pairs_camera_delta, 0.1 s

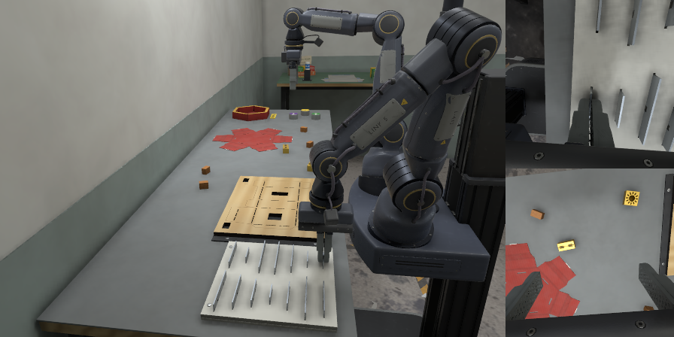R 152 -313 1406, 3 93 37, -17 37 -91, 110. L 156 191 841, 3 93 37, -99 -3 16, 2. Base. Camera 512, -3 -93 -37

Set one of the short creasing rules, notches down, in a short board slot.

R: position x=+0 y=+0 z=+0 rotation rx=+0.1 ry=+0.0 rz=+0.0 | L: position x=+0 y=-2 z=-1 grip=-2 | base forward=+0 left=+0 turn_left=+0.0
